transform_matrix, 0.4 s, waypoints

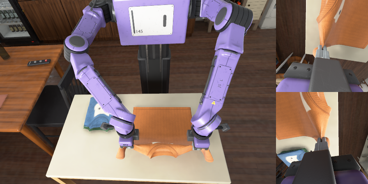R 604 -90 150, 0 1 -100, 100 1 0, 4. L 601 185 149, 0 0 -100, -100 -2 0, 4. Base. Camera 930 35 894, -64 -12 -76, -7 99 -9
right matrix: -0.012 1.000 0.002 0.604 1.000 0.012 0.005 -0.090 0.005 0.002 -1.000 0.150; gripper: 0.004
left matrix: 0.017 -1.000 -0.002 0.601 -1.000 -0.017 -0.003 0.185 0.003 0.002 -1.000 0.149; gripper: 0.004
base: 0.000 0.000 0.000

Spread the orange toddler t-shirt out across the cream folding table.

right matrix: -0.010 1.000 -0.002 0.604 1.000 0.010 -0.001 -0.090 -0.001 -0.002 -1.000 0.152; gripper: 0.001
left matrix: 0.019 -1.000 -0.004 0.601 -1.000 -0.019 0.002 0.185 -0.002 0.004 -1.000 0.152; gripper: 0.000
base: 0.000 0.000 -0.001
